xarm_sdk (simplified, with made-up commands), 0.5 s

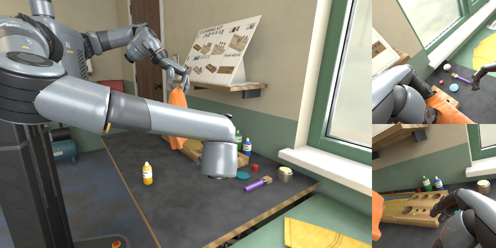R 542 -263 125, -32 75 -58, 92 39 -1, 62, tips 17 7 124, 27 86 125, 6 86 124, -16 86 121. L 482 -107 311, -1 -21 -98, -100 7 0, 0, tips 12 -39 123, 23 -47 124, 6 -51 125, -13 -48 121. Camera 375 -814 417, 18 94 -29, 98 -19 -1
right.set_servo_cartesian([541.6, -262.9, 124.8, -179.3, -54.9, 112.3])
right.set_gripper_position(552)
right.move_thumb(16.9, 7.3, 123.5)
right.move_index(27.1, 85.9, 124.8)
right.move_middle(5.6, 86.4, 124.4)
right.move_ring(-16.1, 86.4, 121.2)
left.set_servo_cartesian([481.8, -107.0, 311.3, -179.9, -12.1, -94.3])
left.set_gripper_position(0)
left.move_thumb(12.2, -39.4, 123.4)
left.move_index(23.5, -47.3, 123.9)
left.move_middle(5.6, -51.4, 124.8)
left.move_ring(-12.6, -47.9, 121.1)

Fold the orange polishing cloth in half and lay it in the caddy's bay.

right.set_servo_cartesian([541.8, -262.7, 124.7, -179.2, -54.7, 112.3])
right.set_gripper_position(549)
right.move_thumb(16.8, 7.1, 123.6)
right.move_index(27.2, 85.7, 124.8)
right.move_middle(5.6, 86.6, 124.4)
right.move_ring(-16.4, 86.4, 121.2)
left.set_servo_cartesian([485.7, -107.5, 312.7, -180.0, -12.0, -112.3])
left.set_gripper_position(5)
left.move_thumb(22.5, -79.6, 100.1)
left.move_index(21.6, -25.0, 111.4)
left.move_middle(5.6, -38.1, 117.8)
left.move_ring(-13.1, -47.8, 121.1)
